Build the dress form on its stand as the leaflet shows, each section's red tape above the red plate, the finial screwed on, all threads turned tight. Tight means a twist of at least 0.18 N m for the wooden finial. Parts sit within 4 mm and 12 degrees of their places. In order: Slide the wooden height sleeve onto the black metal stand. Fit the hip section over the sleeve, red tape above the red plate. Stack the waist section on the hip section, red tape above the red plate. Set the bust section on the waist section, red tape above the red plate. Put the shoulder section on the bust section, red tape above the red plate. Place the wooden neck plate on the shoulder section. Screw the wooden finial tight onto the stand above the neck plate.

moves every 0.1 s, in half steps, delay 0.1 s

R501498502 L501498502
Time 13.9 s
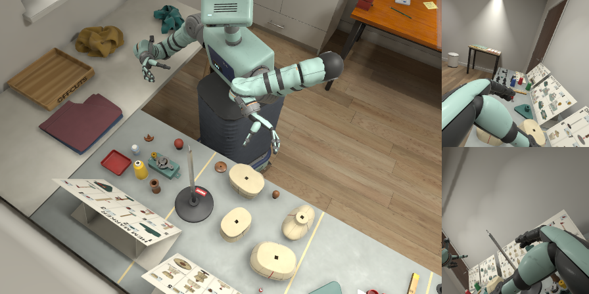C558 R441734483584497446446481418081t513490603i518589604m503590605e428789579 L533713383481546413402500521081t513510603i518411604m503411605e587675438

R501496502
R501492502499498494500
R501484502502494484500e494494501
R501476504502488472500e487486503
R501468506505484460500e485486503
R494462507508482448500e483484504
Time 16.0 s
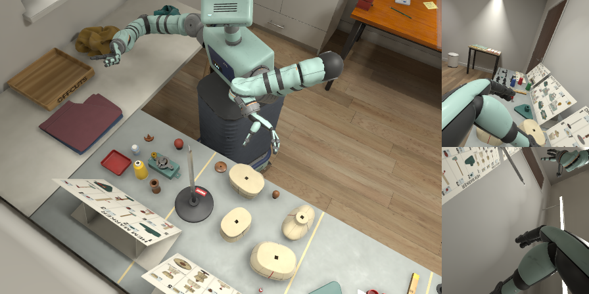C558 R385715475432486428571463440081t513490603i518589604m503590605e408753588 L533713383481546413402500521081t513510603i518411604m503411605e587675438

R468540515513496363500
R479532522510502367500
R490526524507508374500
R500516527505512382500
R508506528505514390500
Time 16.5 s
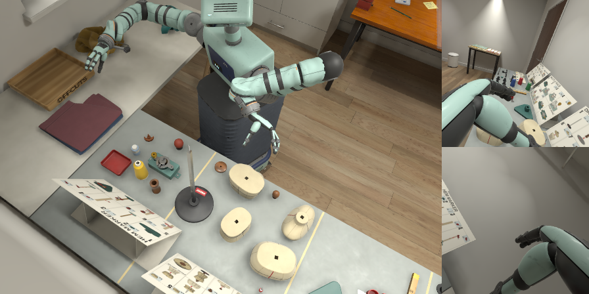C558 R377729479472566430487425435081t513490603i518589604m503590605e408737593 L533713383481546413402500521081t513510603i518411604m503411605e587675438

R512500529505514400500
R513492525502514412500
R513488524501514424500
R513486522503512435500
R512486517502510447500
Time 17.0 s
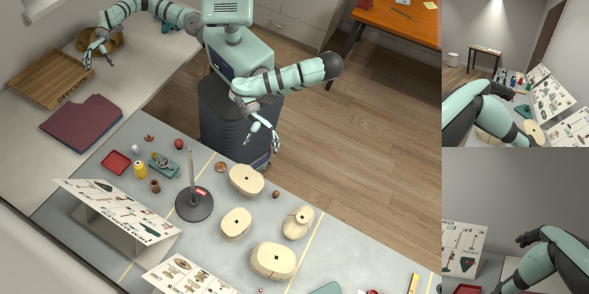C558 R381729486528568432426470440081t513490603i518589604m503590605e410728597 L533713383481546413402500521081t513510603i518411604m503411605e587675438

R511488515502508457500
R508490510501506469500
R505490505500504484500
R503494503
hold
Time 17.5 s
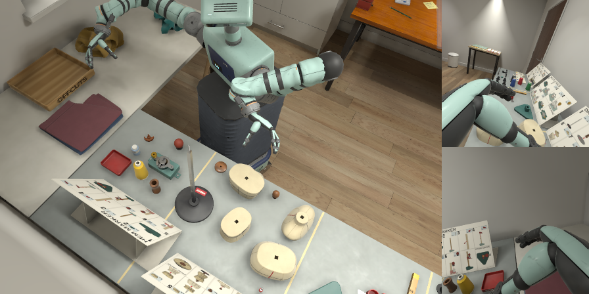C558 R384726489546555430416500445081t513490603i518589604m503590605e411724599 L533713383481546413402500521081t513510603i518411604m503411605e587675437

hold
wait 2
R504496501
R506494501
hold
hold
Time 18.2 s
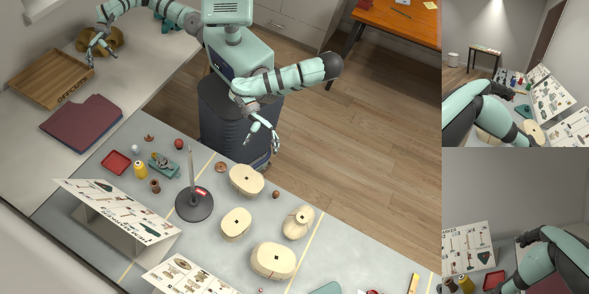C558 R384726490546555430416500445081t513490603i518589604m503590605e411724599 L533713383481546413402500521081t513510603i518411604m503411605e587675438

R501496502
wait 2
L500502500503502503500
L494514501508504508500e500506490
L486526499513504513500e499508485
L477538501520508521500e499514477
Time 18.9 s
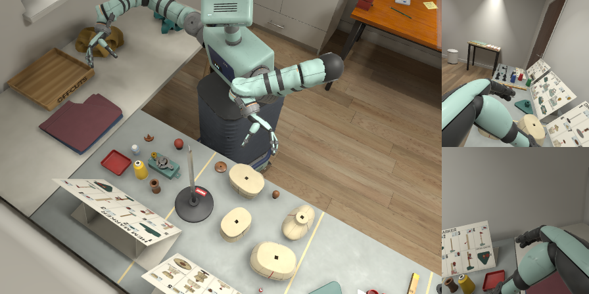C558 R384726490546555430416500445081t513490603i518589604m503590605e411723599 L532716383478549416403495523081t513510603i518411604m503411605e588676437

L466550504526510529500e503518470
L457560510535510537500e503522462
L444568522545508545500e504530458
L430572537553506555500e503536453
L416570552561502563500e501540451
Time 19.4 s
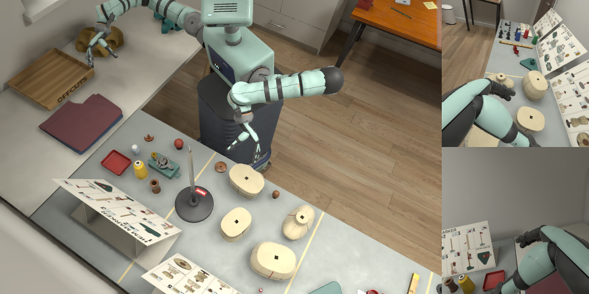C558 R384726490546555430416500445081t513490603i518589604m503590605e411724599 L518733387453561437413455522081t513510603i518411604m503410605e588681428

L406558571572496570500e498544446
L397542589584488573500e495550443
L390518602595480576500e488554444
L387490605607470572500e483558443
L390458602619462564500e476558443
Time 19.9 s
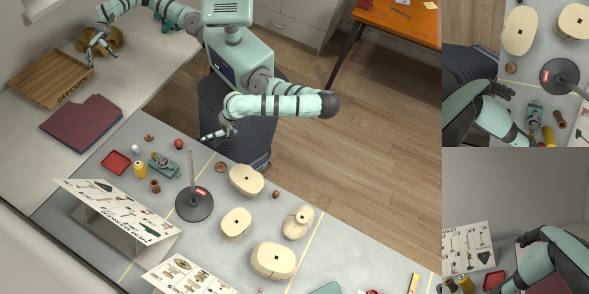C558 R384726490546555430416500445081t513490603i518589604m503590605e411723599 L488744410418550472463417458081t513510603i518411604m503410605e587694413

L395432589631456557500
L403412564639452547500
L412406535646452534500
L420410508649452522500
L426426483650452510500
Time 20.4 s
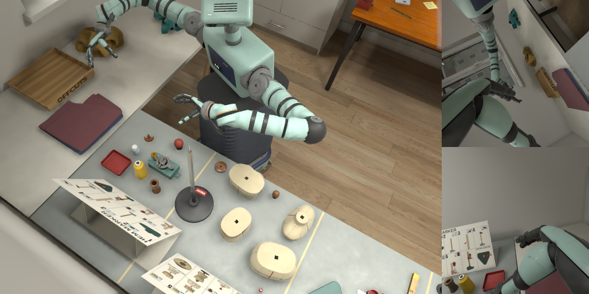C558 R384726490546555430416500445081t513490603i518589604m503590605e411723599 L461724428409540486523519405081t513510603i518411604m503410605e578710399

L430450463646456499500
L437480455640460489500e437562469
L442508456634462482500e438564473
L447534461623464473500e437560479
L455552473610468470500e440550486
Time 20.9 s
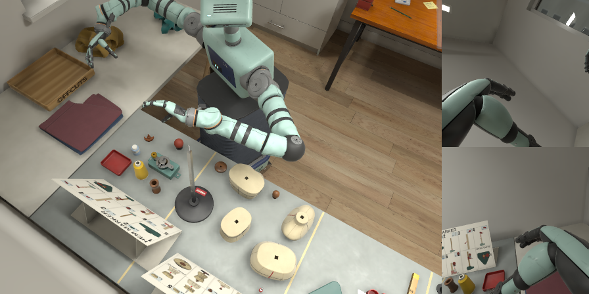C558 R384726490546555430416500445081t513490603i518589604m503590605e411724599 L443718418416552513553584507081t513510603i518411604m503410605e563725391

L466566486596470467500e445542491
L476568498582474466500e450536495
L481568510570478465500e451530497
L488562516557482466500e459524499
L494552517544484471500e465520500
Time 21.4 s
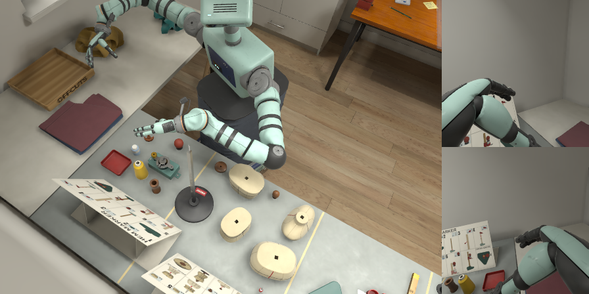C558 R384726490546555430416500445081t513490603i518589604m503590605e411723599 L435737417427556539562529573081t513510603i518411604m503410605e549736388

L500540518532488477500e471516501
L501526515521492482500e477510501
L502514509511496488500e485506501
L503504505e494504501
Le498502500
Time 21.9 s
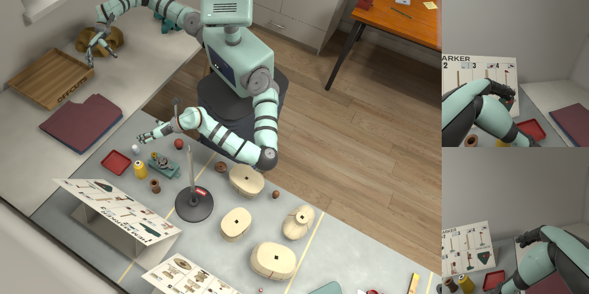C558 R384726490546555430416500445081t513490603i518589604m503590605e412723599 L435746421433558547558500582081t513510603i518411604m503410605e543739388

hold
hold
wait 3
L504494501
hold
hold
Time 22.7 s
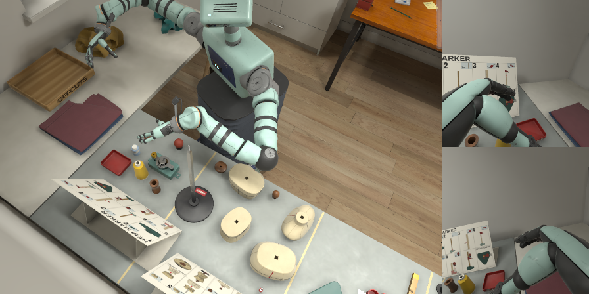C558 R384726490546555430416500445081t513490603i518589604m503590605e411723599 L435746421433558547558500582081t513510603i518411604m503410605e543739388

R526488469t500501500i500499500m500499500 L510528476502496500500t500499500i500501500m500501500
R549480439500498500500t500506501i500494501m500493500 L516558450502490500500t500494501i500506501m500507500
R558476425t500511501i500489501m500488500 L520570439500488502500t500489501i500511501m500512500
R558476427502498500500t500515501i500486501m500488500 L520572439500490502500t500492501i500507501m500511500
R554478435t500513500i500488500m500488500 L520570441500488500500t500494500i500505500m500505500
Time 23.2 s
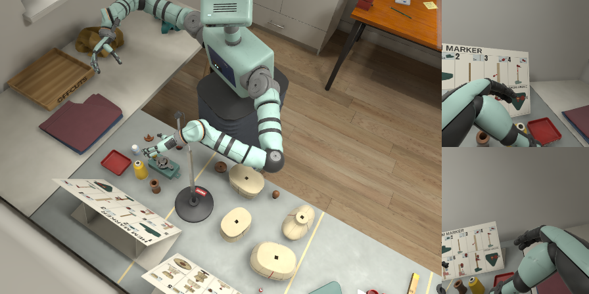C558 R394722477547555431417500444071t513497604i518580605m503581605e407723591 L438758410430557543552500585071t513503604i518419605m503419605e550744389

R551480440t500504500i500498500m500499500 L517568442500486500500t500496500i500502500
R545482449t500516499i500491499m500494499 L517568444500484500500t500485501i500510501m500504500
R534484459500498502500t500502500i500498500m500496500 L517570444500482500500t500497500i500501500m500501500
R522488474t500512499i500493500 L519570445500476502500t500502500m500501500e513546515
R511492490t500495500i500502500 L518564449500474502500i500497499
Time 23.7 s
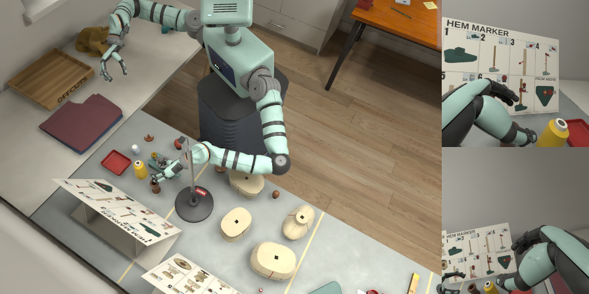C558 R405718462547556432418500443046t513512604i518569605m503571605e401722575 L442779393424557532539500592056t513493605i518426606m504424605e558754392

R504494499t500496500 L511536472500482500500
L504508493
R501498504i500501500
hold
hold
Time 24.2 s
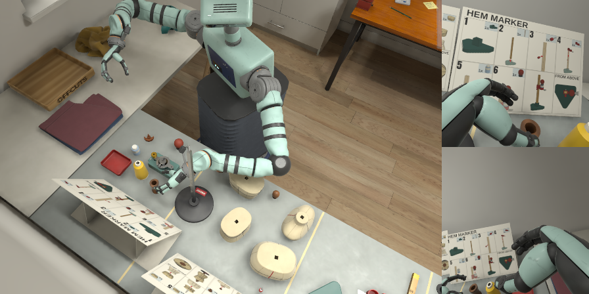C558 R406718461547556432418500443049t513509604i518571605m504570605e401722574 L444786387421557524529500596062t513498605i518424605m504424605e560761395

hold
L499496504
hold
L500496502
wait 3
Re494530482
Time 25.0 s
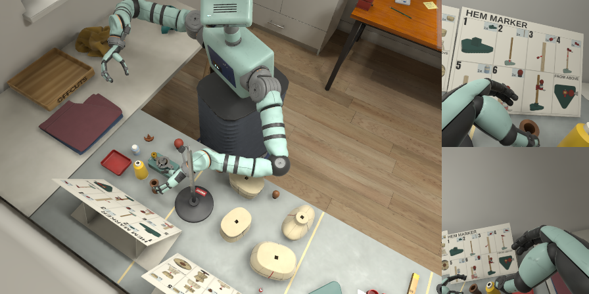C558 R406718461547556432418500443049t513509604i518571605m504570605e401722574 L443786387421557524529500596062t513498605i518424605m504424605e559761395

Re490556471
Re492564463
R502498500e495564460
Re498562456
Re499544467
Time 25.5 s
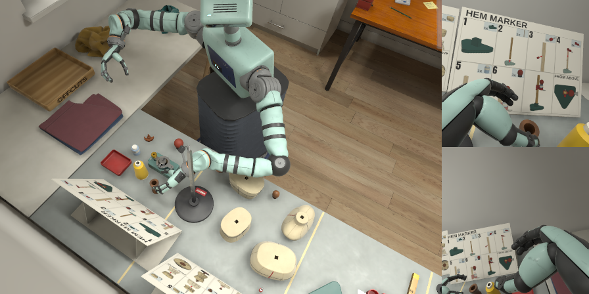C558 R406718461547556432418500443049t513509604i518571605m503570605e400734567 L443786387421557524529500596062t513498605i518424605m504424605e559761395

hold
hold
L499500504t500501500i500501500m500501500
L492522506t500497500i500505500m500505500
L486546507498500500500
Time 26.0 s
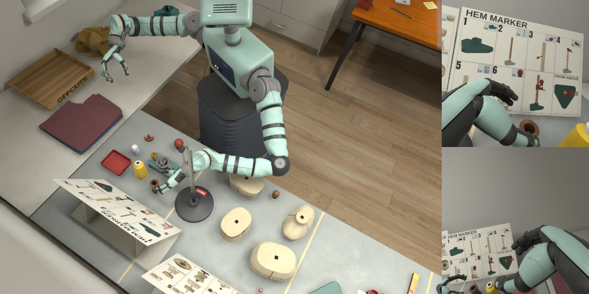C558 R406718461547556432418500443049t513509604i518571605m503570605e399740563 L443786387421557524529500596062t513498605i518424605m504424605e559761395

L482554508
L482550508t500497500
L486538507t500499500i500502500m500501500
L492524506t500487499i500510499m500505499
L495520505t500498500i500501500m500501500e488512507
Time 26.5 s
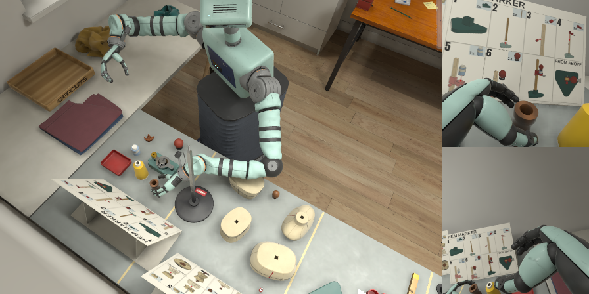C558 R406718461547556432418500443049t513509604i518571605m503570605e399740563 L439799389421557524529500596054t513495605i518429605m504428605e554772399

L495518503t500490499i500505500m500503500e488510507
L497508503t500504500i500495501m500498501e491508504
L500502502i500496500m500498500e494504501
Le496500499
hold
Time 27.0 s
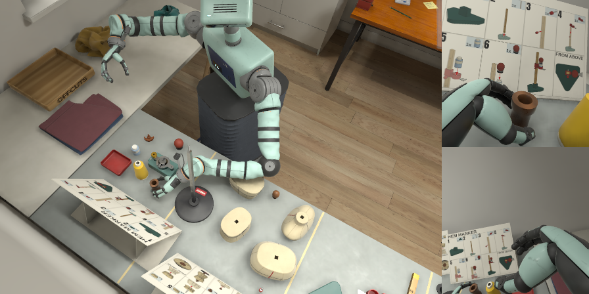C558 R406718461547556432418500443049t513509604i518571605m503570605e399740563 L437804389421557524529500596047t513490605i518431606m504430605e553774401

hold
hold
Lt500495500i500505500m500505500
hold
Lt500495500i500505500m500505500
Lt500496500i500505500m500505500
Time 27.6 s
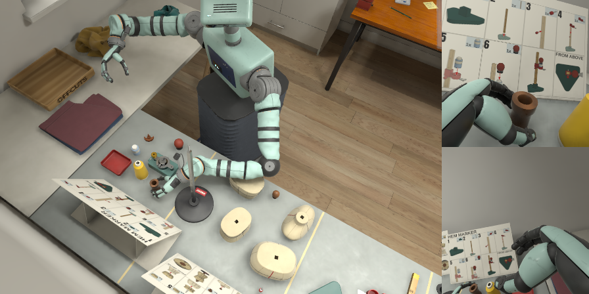C558 R406718461547556432418500443049t513509604i518571605m503570605e400739563 L437804389421557524529500596045t513489605i518432605m504432605e553774400

Lt500496500i500505500m500505500
Lt500496500i500505500m500505500
Lt500496500i500505500m500505500
Lt500496500i500504500m500505500
Lt500496500i500504500m500505500
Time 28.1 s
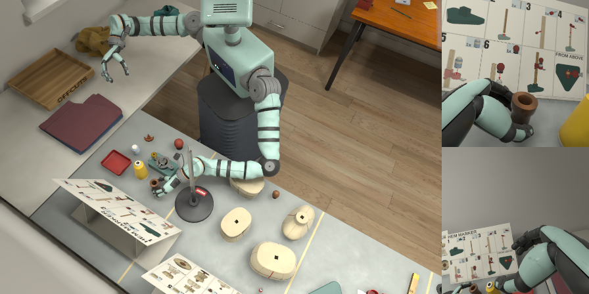C558 R406718461547556432418500443049t513509604i518571605m503570605e400739563 L437804389421557524529500596032t513484605i518439605m504439605e553774400

Lt500495500i500505500m500505500
Lt500499500i500501500m500501500
Lt500491498i500504499m500502499
Lt501483496i500508498m500504498
Lt501478493i499512496m500506497
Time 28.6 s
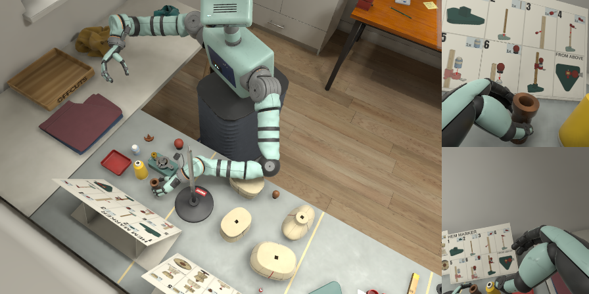C558 R406718461547556432418500443049t513509604i518571605m503570605e400739563 L437804389421557524529500596028t513482605i518442605m504442606e553774400

Lt501481494
Lt502480494i499514496m500508498
hold
hold
hold
L501484502
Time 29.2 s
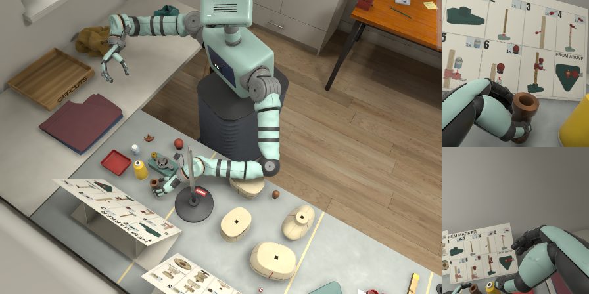C558 R406718461547556432418500443049t513509604i518571605m503570605e400739563 L437804389421557524529500596024t513479604i517443605m503443605e553774400

L502466500
L500434500
L499406504e496452474
L498396508e492444473
L494394515e485446476
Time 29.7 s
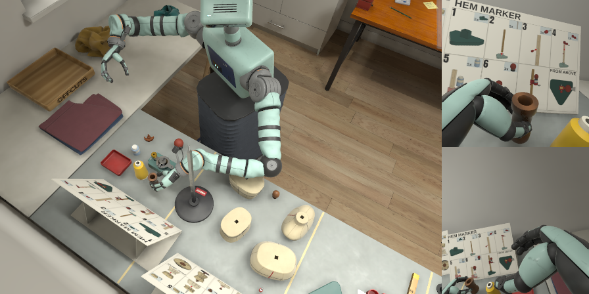C558 R406718461547556432418500443049t513509604i518571605m503570605e400739563 L437788390421557524529500596024t513479604i517443605m503444605e553767397

L487398528e474456480
L481402539e460464485
L477404546500502502500e451468489
L476406550e446468492
L476408550500502500500
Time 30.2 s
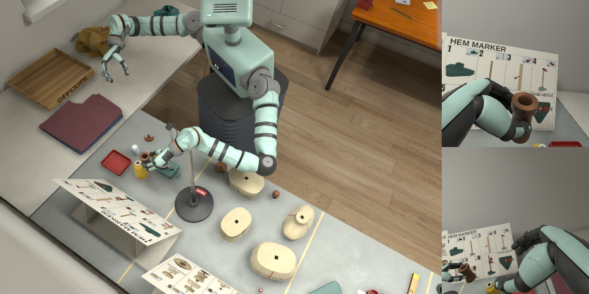C558 R406718461547556432418500443049t513509604i518571605m503570605e400739563 L432761399421557524529501596024t513479604i517443605m503444605e545755392

L476408550
L476408552500502500500
L476408552t500480494
L473410553500502500500
L473410555
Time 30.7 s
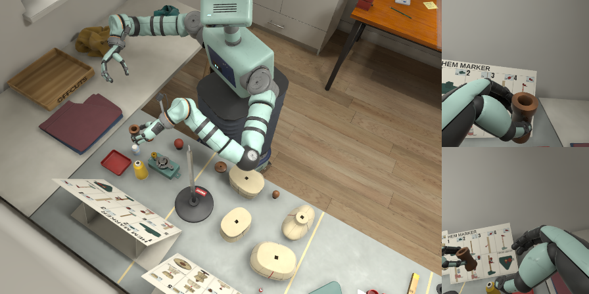C558 R406718461547556432418500443049t513509604i518571605m503570605e400739563 L425736413422557525530500595024t513479604i517443605m503444605e528744391

L475410554500502500500
L475410554
L475410554500502502500
L478416550
L489448530
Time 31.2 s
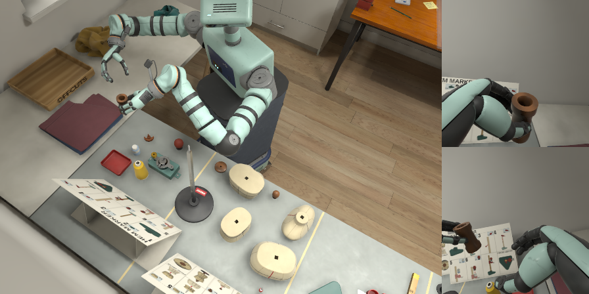C558 R406718461547556432418500443049t513509604i518571605m503570605e400739563 L417712427422557526532501595024t512479604i517443605m503444605e509728397

L500482510
hold
hold
hold
hold
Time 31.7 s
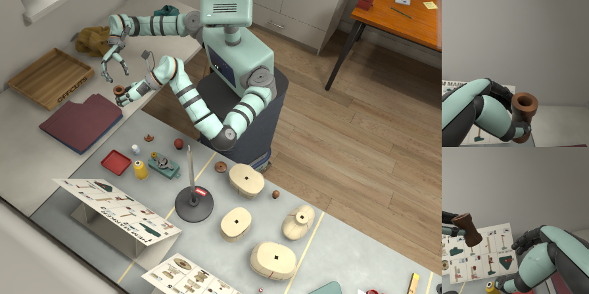C558 R406718461547556432418500443049t513509604i518571605m503570605e400739563 L416709430422557526532501595024t512479604i517443605m503444605e505724399

hold
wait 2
B498502504
B492507517
L508496500 B484514534
R515492497 B476520548
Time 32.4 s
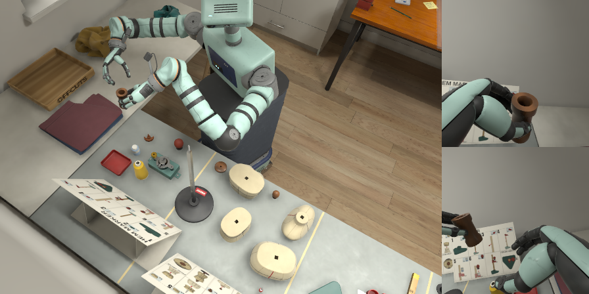C558 R410719457550556433420500440049t513509604i518571605m503570605e401739560 L421709426421557523529501596024t512479604i517443605m503444605e510724399

B471524558
B469526563
B469525562
B473522555
B479517543
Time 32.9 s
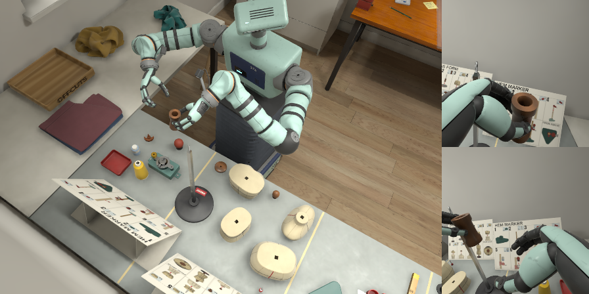C558 R451718432563556446435500424049t513509604i518571605m503570605e416739532 L470708404418556505507501600024t512479604i517443605m503444605e558724398

B487511527
hold
Lt502480494
hold
hold
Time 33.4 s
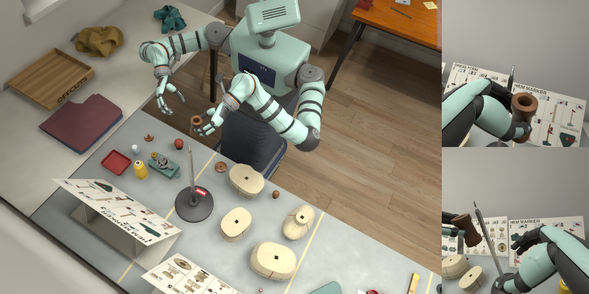C558 R462718426567556451440500420049t513509604i518571605m503570605e424740521 L482709400418557500500501600024t512479604i517443605m503444605e577724400

hold
hold
hold
L500498500
hold
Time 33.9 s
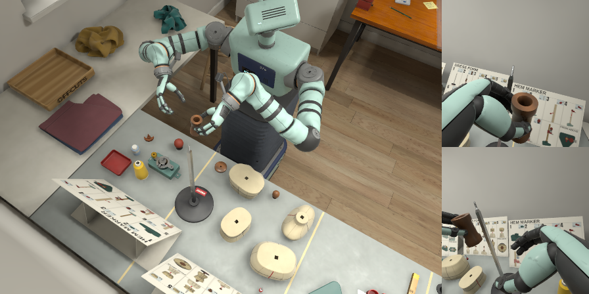C558 R463718427566556450440500420049t513509604i518571605m503570605e424739522 L483709400418557500500501600024t513479604i517443605m503444605e577724400

hold
hold
hold
hold
hold
hold
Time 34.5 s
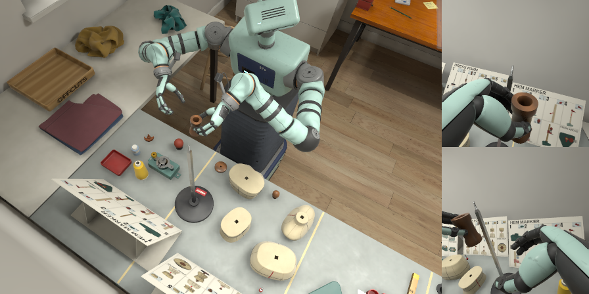C558 R462718427566556450440500420049t513509604i518571605m503570605e424739522 L482709400418557500500501600024t513479604i517443605m503444605e577724400

hold
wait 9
L499454485501500496500
L495410468499500494500
L494398464500500492500
L494400462500500492500
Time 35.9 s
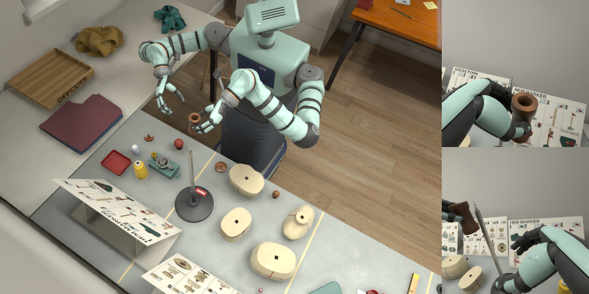C558 R463718427566556450440500420049t513509604i518571605m503570605e424739522 L482699397419559500500501600024t513479604i517443605m503444605e574717401

L495414452499500494500
L495434441
L495466431498498500500
L498496430
L500520449
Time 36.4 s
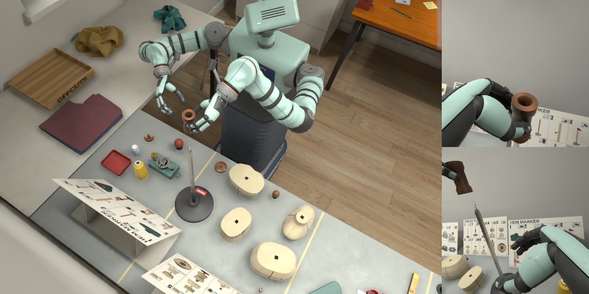C558 R462718427566556450440500420049t513509604i518571605m504570605e424739522 L479680382423564500500500600024t513479604i517443605m503444605e567705407

L500538473
L502544492
L504548501
L504562501
L502576500
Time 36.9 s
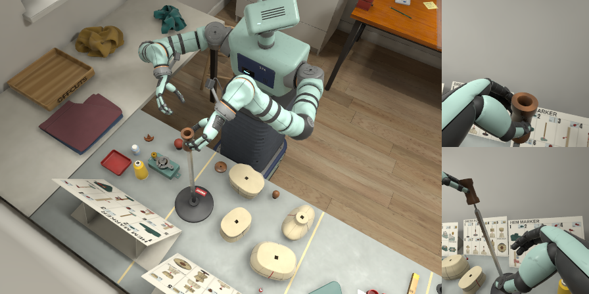C558 R462718427566556450440500420049t513509604i518571605m503570605e424739522 L479691374423563499500501600024t513479604i517443605m503444605e569713404

L501590502
L504602501
L504606501
L501606502
L501606502
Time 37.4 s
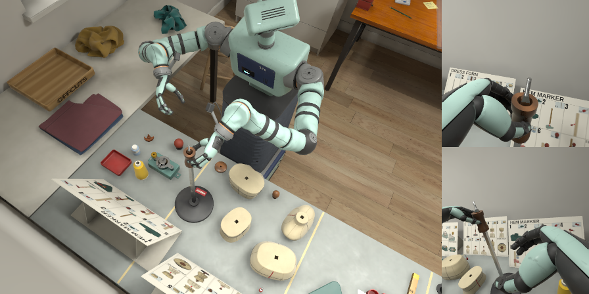C558 R462718427566556451440500420049t513509604i518571605m503570605e424739522 L479717374422563499500501600024t513479604i517443605m503444605e576730400

L501604502
L501604502
L503606503
L503606503
L502606500e515554514
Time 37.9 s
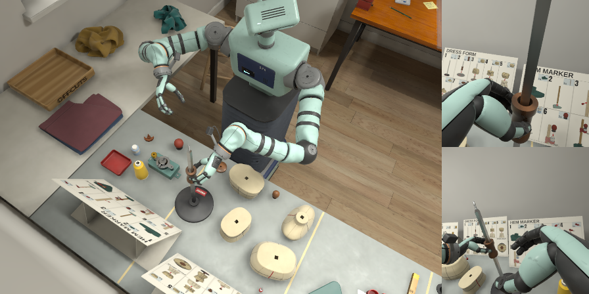C558 R462718427566556451440500420049t513509604i518571605m503570605e424739522 L479748374423563499500501600024t513479604i517443605m503444605e582749401

L501606502e513550515
L503604503e510552519
L503604503e508552520
L501602502t502481495m501508497e503548521
L501588502
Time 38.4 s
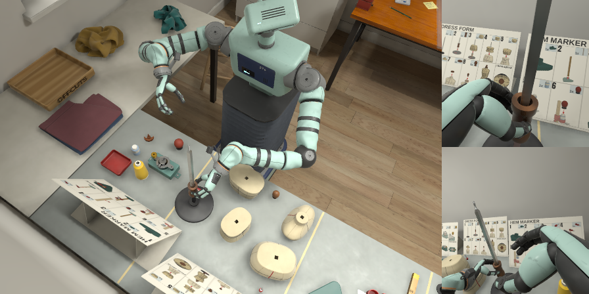C558 R462718427566556451440500420049t513509604i518571605m503570605e424739522 L479778374423563499500501600024t513479604i517443605m503444605e586764406

L501568502
L501546502
L501526502
L501510502
hold
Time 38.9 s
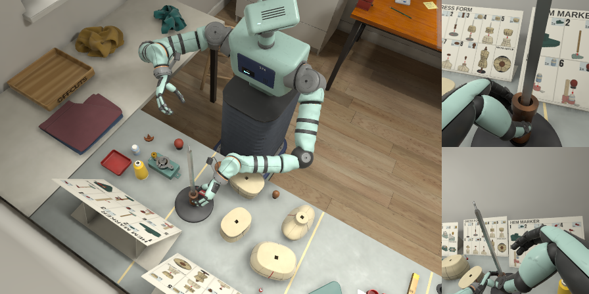C558 R463718427566556451440500420049t513509604i518571605m503570605e424739522 L479796374423563499500501600024t513479605i517443605m504444605e586772410

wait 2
Lt500490498i500507499m500504499
R501494502 L501496502t499500500i500501500m500501500
Lt500501500i500499500m500499500
R501494502 L501494502t500502500i500499500m500498500
Lt500502500i500498500m500498500
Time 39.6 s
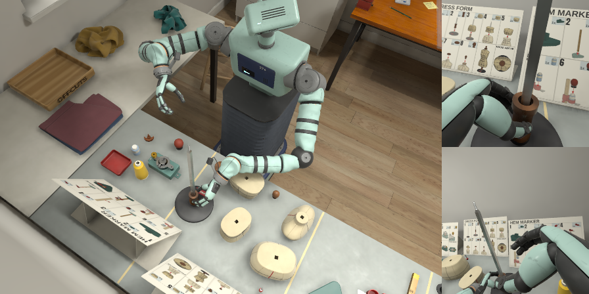C558 R463718427566556451440500420049t513509604i518571605m503570605e424739522 L479796374423563499500501600026t513481605i518441606m504443606e586772410

L504492501t500503500i500498500m500497500
R502498500 L516486502t500507500i500491500m500491500
R502500500 L533480501t500512500i500487500m500487500
R501500502 L547470501t500514500i500485500m500485500e544482488
R496500501 L555458502
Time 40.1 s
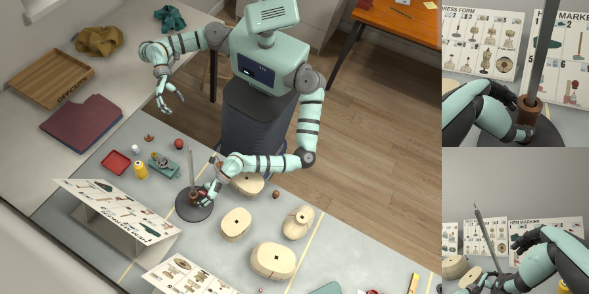C558 R462718427566556451440500420049t513509604i518571605m503570605e424739522 L483794374423563499500501600042t513487605i518433606m504434606e590772410

R471506500 L550440516501496504500
R443516497 L541422528501490506500
R421522494 L526408537500484508500e508488494
R415522493500502500500 L513410540500484510500
R445516498 L506442526501490506500
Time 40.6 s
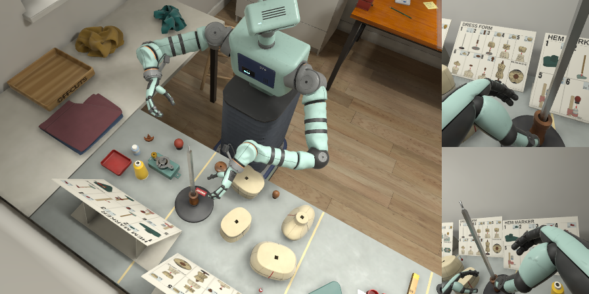C558 R451721426567556451441500420049t513509604i518571605m503570605e424743524 L494776379420560494492501600062t513498605i518423606m504424606e600767407

R484504500
L501494502
hold
hold
hold
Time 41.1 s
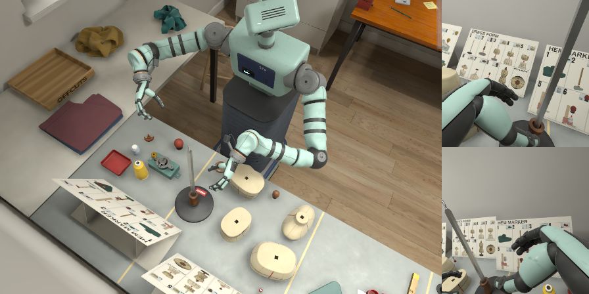C558 R444724425566556450440500420049t513509604i518571605m503570605e424744525 L495769382419558490488500599062t513498605i518423606m504424606e599767407

B500502499
B498507496
B497514491
B496521486
B494528482
